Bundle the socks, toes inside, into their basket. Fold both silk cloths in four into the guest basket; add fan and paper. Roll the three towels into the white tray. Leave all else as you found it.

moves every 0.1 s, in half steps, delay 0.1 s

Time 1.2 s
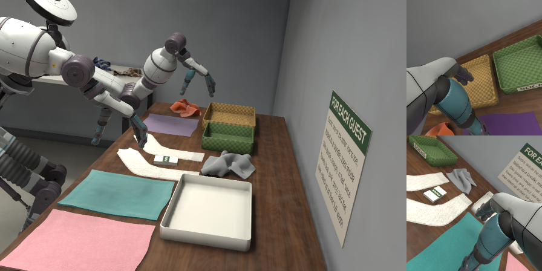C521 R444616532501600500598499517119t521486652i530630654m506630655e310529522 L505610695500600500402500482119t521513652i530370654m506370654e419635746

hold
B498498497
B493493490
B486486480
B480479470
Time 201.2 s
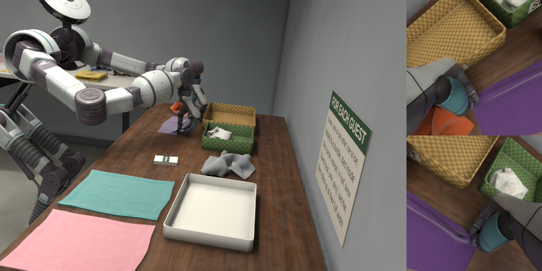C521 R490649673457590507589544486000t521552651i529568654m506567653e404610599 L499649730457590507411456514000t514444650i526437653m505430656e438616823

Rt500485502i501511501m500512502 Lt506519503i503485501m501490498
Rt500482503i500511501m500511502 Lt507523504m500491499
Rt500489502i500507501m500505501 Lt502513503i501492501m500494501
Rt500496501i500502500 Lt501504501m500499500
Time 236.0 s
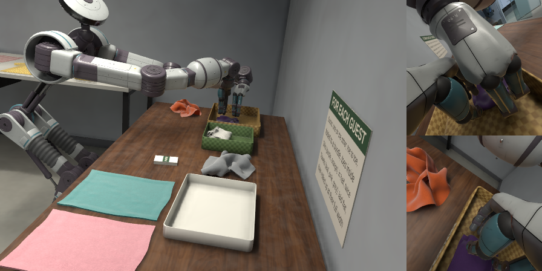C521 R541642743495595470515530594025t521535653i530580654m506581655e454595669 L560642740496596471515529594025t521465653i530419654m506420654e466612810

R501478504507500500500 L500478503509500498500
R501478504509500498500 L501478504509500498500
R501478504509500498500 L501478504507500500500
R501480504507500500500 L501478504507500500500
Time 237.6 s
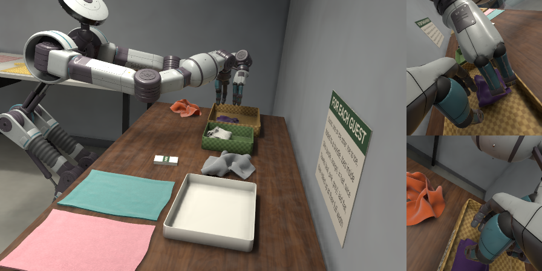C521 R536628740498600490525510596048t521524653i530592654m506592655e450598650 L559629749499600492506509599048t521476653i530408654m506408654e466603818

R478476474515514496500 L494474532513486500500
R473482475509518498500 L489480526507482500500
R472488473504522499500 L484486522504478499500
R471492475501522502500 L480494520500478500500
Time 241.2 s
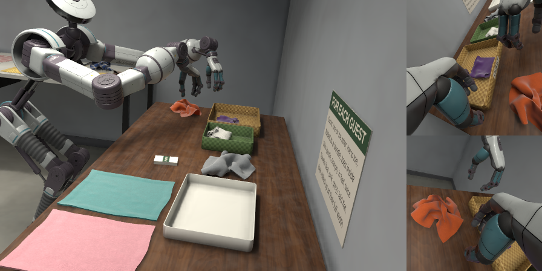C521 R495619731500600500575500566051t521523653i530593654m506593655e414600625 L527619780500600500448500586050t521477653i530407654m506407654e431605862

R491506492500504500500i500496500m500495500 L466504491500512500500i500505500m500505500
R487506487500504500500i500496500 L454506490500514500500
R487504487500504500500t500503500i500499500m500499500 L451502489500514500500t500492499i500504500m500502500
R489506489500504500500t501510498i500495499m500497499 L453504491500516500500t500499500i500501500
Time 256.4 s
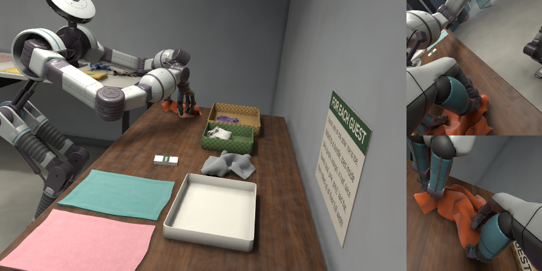C521 R491648745500600500551500586038t521529653i530587655m506588654e415615632 L464639769500600500532500595000t520450653i530440654m505440654e414618877

R500512500
R500516500
R500514500
R500510500
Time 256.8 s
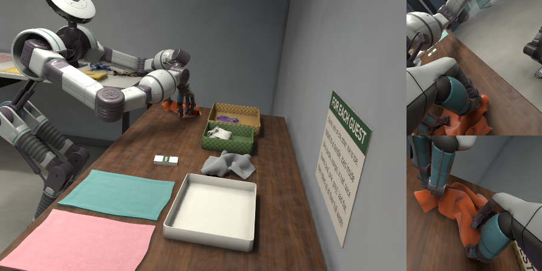C521 R491651745500600500552500586038t521529653i530587655m506588654e415617632 L464639769500600500532500595000t520450653i530440654m505440654e414618877

hold
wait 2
Rt500501500i500499500m500499500
Rt500504500i500496500m500495500
hold
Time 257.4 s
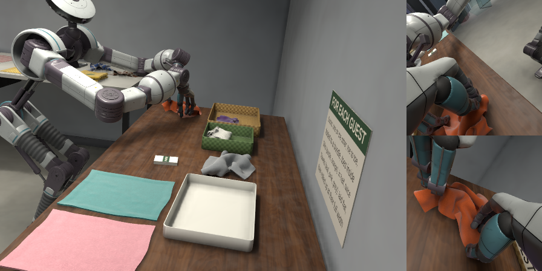C521 R491651745500600500552500586037t521530653i530587654m506587654e415617632 L464639769500600500532500595000t520450653i530440654m505440654e414618877

Rt500504500i500496500m500495500
Rt500503500i500496500m500495500
Rt500503500i500496500
Rt500503500i500496500m500495500
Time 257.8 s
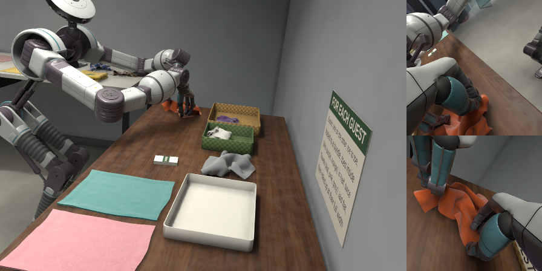C521 R491651746500600500552500586026t522535653i530582654m506580654e415617632 L464639769500600500532500595000t520450653i530440654m505440654e414618877

Rt500503500i500496500m500495500
Rt500503500i500496500m500495500
Rt500503500i500496500m500495500
Rt500504500i500496500m500495500
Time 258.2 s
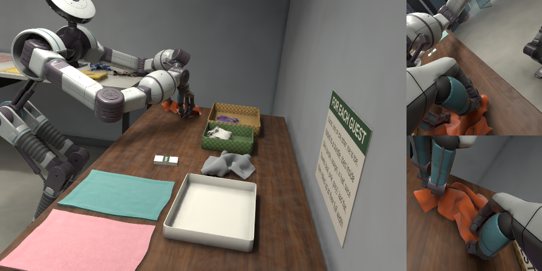C521 R491651745500600500552500586019t522537653i530578654m506575654e415617632 L464639769500600500532500595000t520450653i530440654m505440654e414618877

Ri500496500m500495500
Rt499504500i500496500m500495500
Rt499504500i500496500m500495500
Ri500496500m500495500
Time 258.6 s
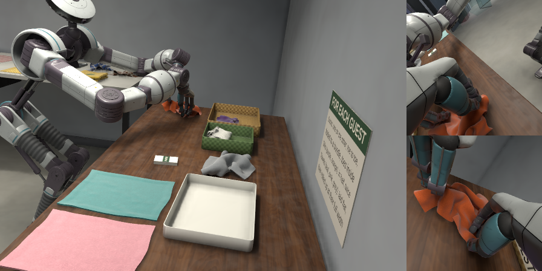C521 R491651745500600500552500586009t522541653i530574654m506569655e415617632 L464639769500600500532500595000t520450653i530440654m505440654e414618877

Rt500504500i500496500m500495500
Rt500504500i500495500m500495500
Rt500504500i500495500m500495500
Rt500505500i500495500
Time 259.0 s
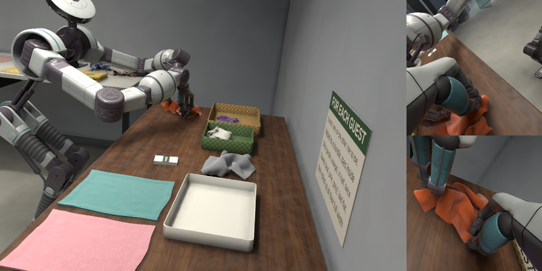C521 R491651745500600500552500586000t521546653i530568655m506562655e415617632 L464639769500600500532500595000t520450653i530440654m505440654e414618877

Rt500505500i500495500
Rt500506500i500495500
Rt500507499i500495499
Rt500506498i500496499m500498499
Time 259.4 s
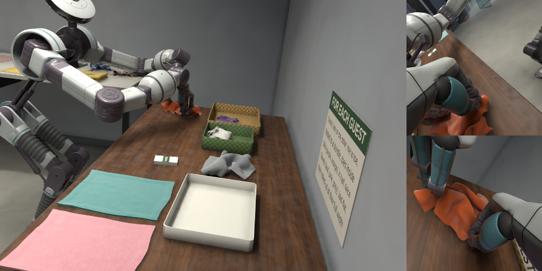C521 R491650745500600500552500586000t521547654i530565656m506561655e415617632 L464639769500600500532500595000t520450653i530440654m505440654e414618877

Rt501512496i500492497m500496498
Rt501517494i499489496m500495497
Rt502518494i499488495m501495497
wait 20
R500502500
R500498500
R500494500
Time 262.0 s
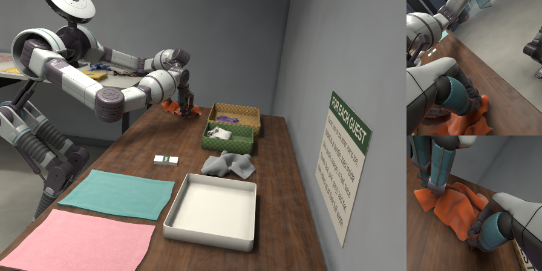C521 R491651745500600500551500586000t521548654i530564655m506561655e415617632 L464639769500600500532500595000t520450653i530440654m505440654e414618877

R500490500
R500488500
R502488499
R504486499500494500500
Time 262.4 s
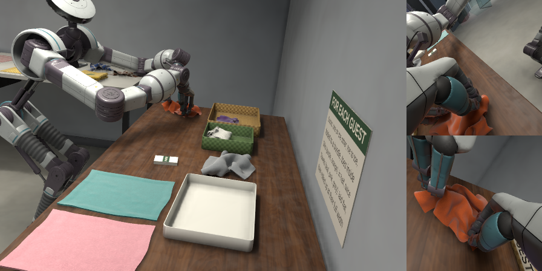C521 R491649745500600500551500586000t522549654i530565655m507561654e415616632 L464639769500600500532500595000t520450653i530440654m505440654e414618877

R507480500500488500500
R509476498500486500500t501517494
R509476498500486500500
R509478498500484500500
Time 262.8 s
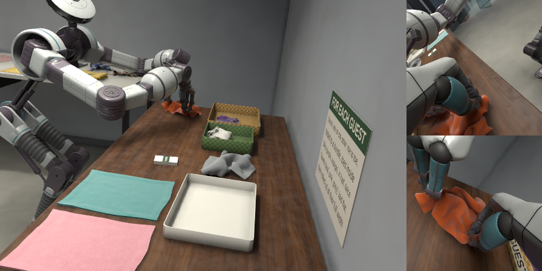C521 R493645745500600500546500589000t522549654i530565655m507560654e416614633 L464639769500600500532500595000t520450653i530440654m505440654e414618877

R508478501500484500500
R510476500500486500500
R509478498501488502500
R506486498501492502500
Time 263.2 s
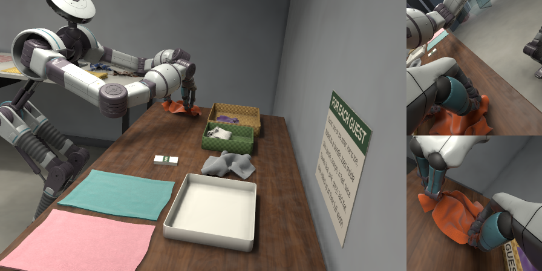C521 R494640745500600500536500593000t521549654i530565655m507560654e418612635 L464639769500600500532500595000t520450653i530440654m505440654e414618877

R502496499500496500500e503492500
Re500492497
hold
hold
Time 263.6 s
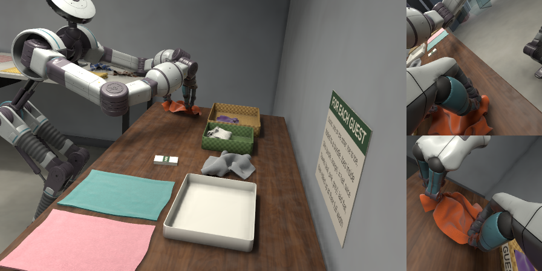C521 R495639745500600500532500595000t521549654i530565655m507561654e419610636 L464639769500600500532500595000t520450653i530440654m505440654e414618877

hold
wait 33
R504488502500494500500 L499486498500502500500
R508476507500488500500 L498474497500504500500
R509466508500486500500 L496466495500506500500
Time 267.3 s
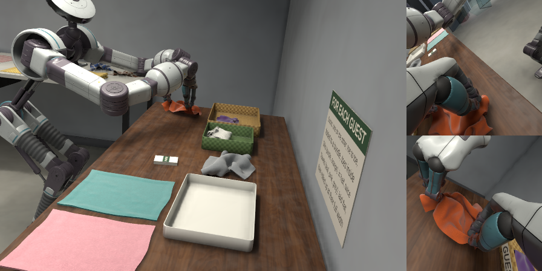C521 R495638745500600500531500595000t521549654i530564655m507560654e419610636 L464638769500600500532500595000t520450653i530440654m505440654e414618877

R508470507500486500500 L496470495500506500500
R509468506500486500500 L496468495500506500500
R509468506500484500500 L496468495500506500500e512484496
R510468507500484500500 L496468495
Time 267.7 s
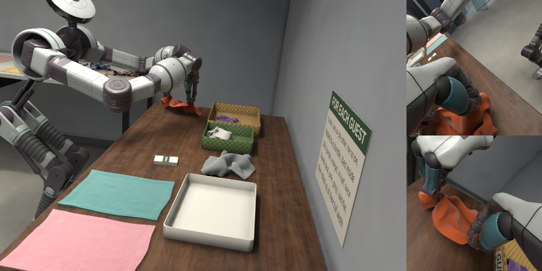C521 R497632746500600500522500598000t521549654i530564655m507561654e422607640 L464632768500600500536500593000t520450653i530440654m505440654e417616875

R509470506498486501500 L495468496498504501500
R510468507498486501500 L495468494498506501500
R509468508500486500500 L496470495
R508468507500488500500 L496468495501504502500
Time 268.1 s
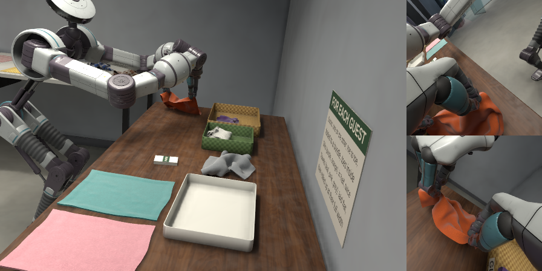C521 R499624748500600500510500600000t521549654i530564655m506561654e426603646 L463624767500600499540501592000t520450653i530440654m505440654e420613874

R506468508500490500500e511474517 L496466495
R506466508500492500500 L497466492500502500500
R505468506500492500500 L497468492500502500500
R503468508500492500500 L495468494500504500500
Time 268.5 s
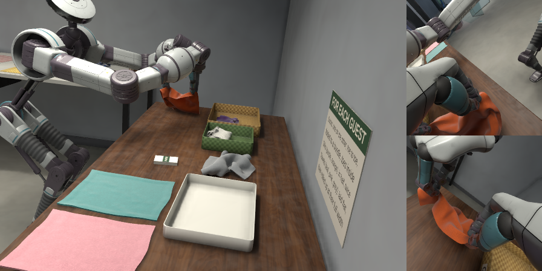C521 R501617749500600500503500600000t521549654i530564655m506561654e428598650 L462618766500600500541500591000t520450653i530440654m505440654e422610871

R506468508500492500500 L496468495
R506468508500492500500 L496468495500502500500
R506468508498492501500 L498468494500502500500
R503468508497492500500 L497468492
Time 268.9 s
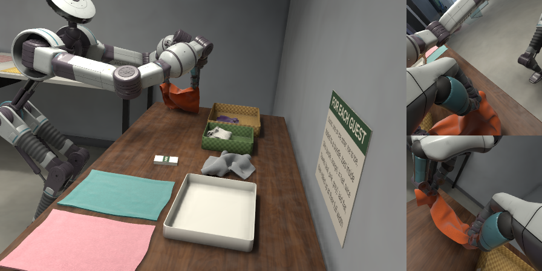C521 R502612750500600501497499600000t521549654i530564655m506561654e429595653 L461612765500600500543500590000t520450653i530440654m505440654e424609870

R506466508500492500500 L497468492500502500500
R505466506500492500500 L496468495500504500500e513480490
R506468508500492500500 L496466495
R503468508499492498500 L498466497500502500500
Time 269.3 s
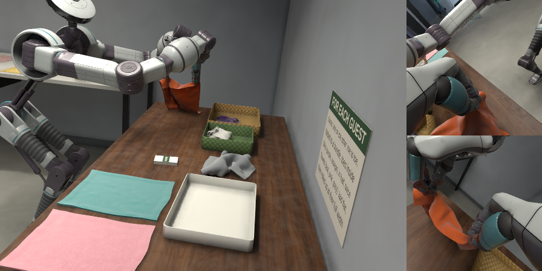C521 R503605752500600500492500600000t521549654i530564655m506561654e431591658 L460605764500600500545500589000t520450653i530440654m505440654e427606868

R505464506e505470514 L498464497500502500500
R504462505500496500500e505468514 L499464496
R502464503500496500500 L498462494500502500500
R502464503500494500500 L499464496
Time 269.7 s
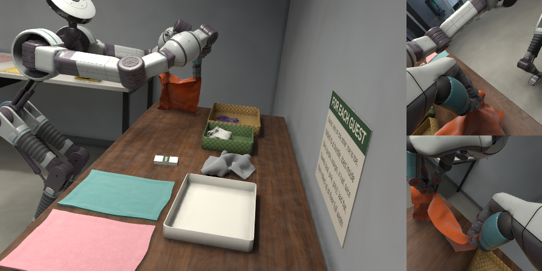C521 R503597753500600500487500599000t521549654i530564655m506561654e433584662 L460597763500600500546500589000t520450653i530440654m505440654e430601865

R504464505500494500500 L499464498500502500500
R504462505 L499464498500502500500
R502462506500496500500 L498464497500502500500
R504464505500496500500 L498464497500502500500
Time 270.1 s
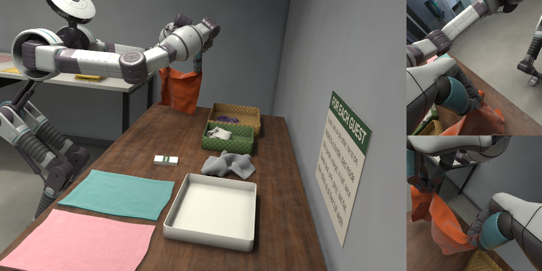C521 R504589754500600500484500599000t521549654i530564655m506561654e434579666 L460590762500600500547500588000t520450653i530440654m505440654e432598862

R504466505500494500500 L498466497e508478491
R502478503 L500478497e507482492
Le502492499
L500500500
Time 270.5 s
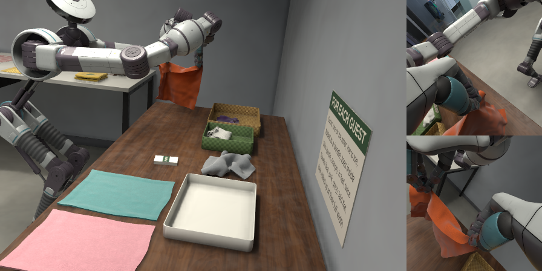C521 R505584755500600500481500598000t521549654i530564655m506561654e434576669 L459584762500600500548500588000t520450653i530440654m505440654e433595861

hold
hold
L500500500
hold
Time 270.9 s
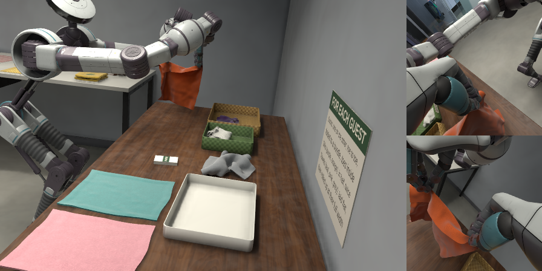C521 R505584755500600500481500598000t521549654i530564655m506561655e434576669 L459584762500600500548500588000t520450653i530440654m505440654e433595861

hold
hold
hold
hold
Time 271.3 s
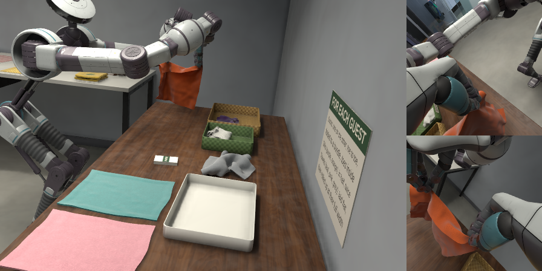C521 R505584755500600500481500598000t521549654i530564655m506561655e434576669 L459584762500600500548500588000t520450653i530440654m505440654e433595861

hold
hold
hold
hold
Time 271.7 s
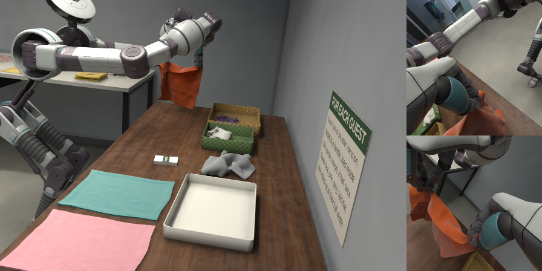C521 R505584755500600500481500598000t521549654i530564655m506561655e434576669 L459584762500600500548500588000t520450653i530440654m505440654e433595861

R501508504500502500500 L499508506
R504516509 L500518510500498500500
R504522512500504500500 L500524513
R505522514 L498522514500496500500
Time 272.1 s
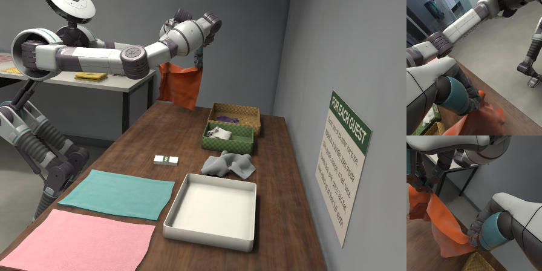C521 R505585756500600500482500598000t521549654i530564655m506561655e434577669 L459586763500600500548500588000t520450653i530440654m505440654e432596862

R504520512500504500500 L497522512
R504518509 L497520510500498500500
R500516497 L499518498500498500500
R498516484e496506478 L498516484
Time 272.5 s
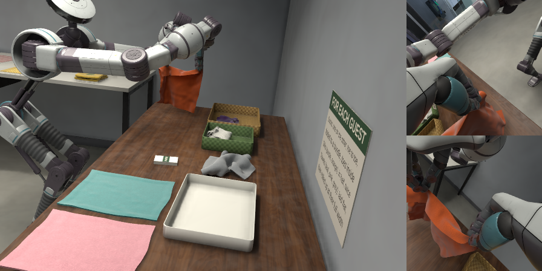C521 R506590758500600500484500599000t521549654i530564655m506561655e435579670 L459590765500600500546500589000t520450653i530440654m505440654e430599865

R496514475 L496516475
R497514472 L495514474
R496516475 L496514475
R497516477 L497514477
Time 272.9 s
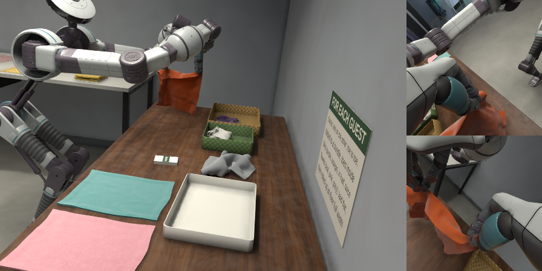C521 R505593753500600500484500599000t521549654i530564655m506561655e433582664 L458594761500600500545500589000t520450653i530440654m505440654e431601863

R496514478 L497514477
R496512475 L496514475e506500491
R497514472 L495514474
R497518472 L495516474
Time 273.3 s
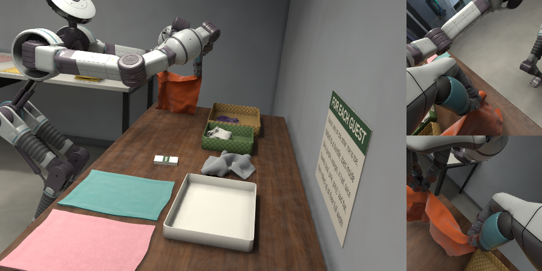C521 R504596748500600500484500599000t521549654i530564655m506561655e432584659 L458597756500600500545500589000t520450653i530440654m505440654e432601861

R495520474 L495518474
R497518472 L497518472
R495516474 L497518472
R495518474 L495518474
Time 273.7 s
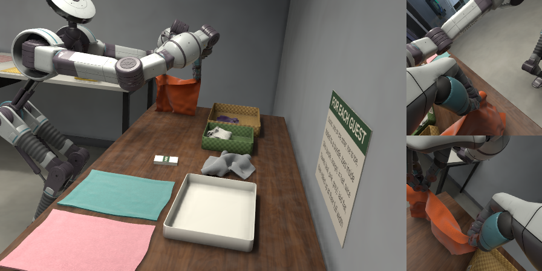C521 R504599744500600500484500599000t521549654i530564655m506561655e431587656 L457600751500600500545500589000t520450653i530440654m505440654e433603858

R497520472 L495520474
R497518472 L497520472
R497518472 L497520472
R497518472e491506474 L495518474
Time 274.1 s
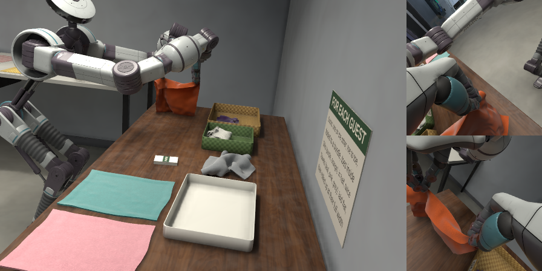C521 R502603738500600500484500599000t521549654i530564655m506561655e429591650 L456604745500600500545500589000t520450653i530440654m505440654e435606854

R495520474 L495518474
R495518474 L497516472
R497518472 L497516472
R497518472 L497518472
